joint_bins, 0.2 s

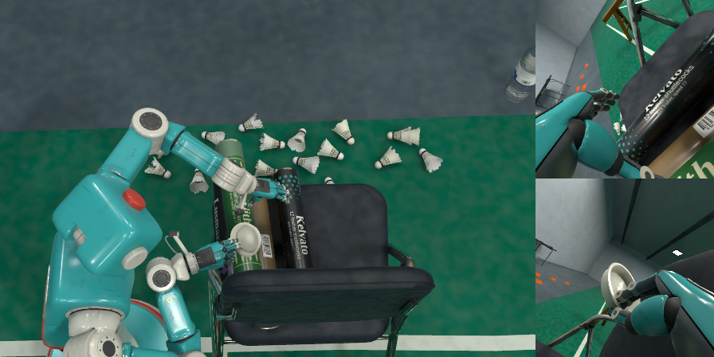R joints 58 6 -72 136 -37 -91 72, 352 79 755, 72 44 -54, 63 -9 77, 0, tips 9 25 81, 15 33 83, 4 35 83, -6 28 38, -15 27 35. L joints 73 71 -73 106 44 -46 55, 435 248 584, 9 -6 -99, -99 -7 -8, 63, tips 10 18 76, 14 -79 76, 3 -80 76, -8 -80 75, -19 -78 61. Torso joints 62. Camera 355 -480 2087, 5 47 -88, 100 -6 2

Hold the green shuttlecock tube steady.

128 128 128 128 128 128 128 0 128 128 128 128 128 128 128 128 128 128 128 128 128 128 128 105 167 128 167 92 141 167 255 128 128 128 128 128 128 128 128 128 128 128 128 128 128 128 128
